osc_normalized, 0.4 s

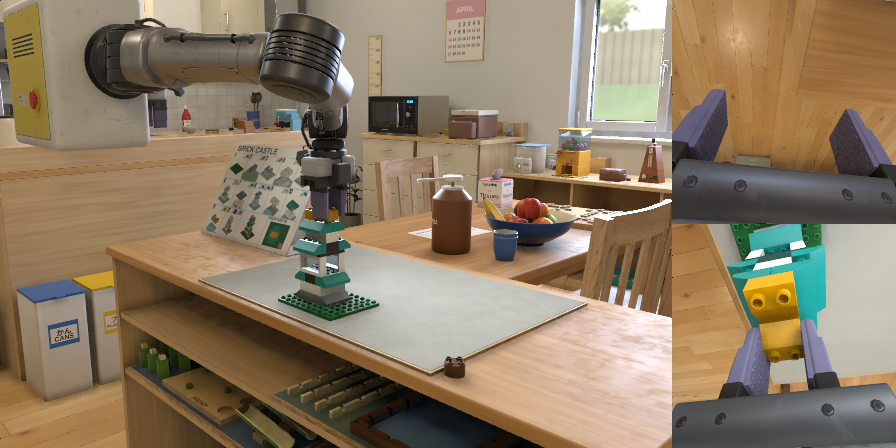R 339 -375 196, 0 0 -100, 100 6 0, 30. L 373 525 334, 0 0 -100, 0 -100 0, 94. Base. Camera -397 -1330 413, 61 77 -20, 78 -62 -1

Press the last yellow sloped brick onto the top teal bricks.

[-0.005, 0.008, -0.061, 0.000, 0.000, 0.000, 0.61, 0.000, 0.000, 0.000, 0.000, 0.000, 0.000, -1.00, 0.000, 0.000, 0.000]
